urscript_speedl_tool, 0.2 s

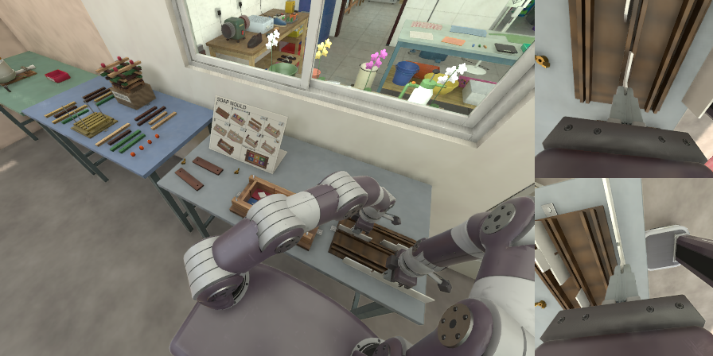R 409 746 169, 0 100 -1, -47 -1 -88, 3. L 356 771 347, 0 100 0, -48 0 -88, 3. Base. Camera 836, 0 78 62, 100 0 0

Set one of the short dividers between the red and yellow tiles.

speedl(in_tool([0.000, 0.000, 0.000, 0.00, 0.00, 0.00]), a=5) # right
rq_move(255) # right
speedl(in_tool([-0.002, 0.000, -0.015, 0.00, 0.00, 0.00]), a=5) # left
rq_move(255) # left
set_base([0.000, 0.000, 0.00])
